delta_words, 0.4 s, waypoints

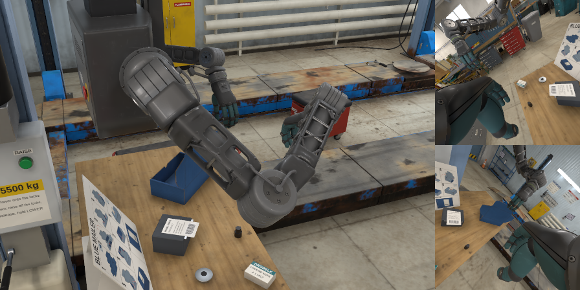R 233 642 1078, 9 99 7, -54 -1 84, 43, tips 15 18 124, 21 75 125, 4 76 125, -13 76 122. L 18 681 1321, -1 100 1, -47 -1 88, 51, tips 15 -14 124, 21 -80 125, 4 -80 126, -13 -80 122. Base. Camera 1879, 0 51 86, 100 -1 0

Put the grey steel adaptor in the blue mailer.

R right 0 close 1t500501500i500500500m500500500r500500500 L right 0t500499500i500500500m500500500r500500500 B494419499
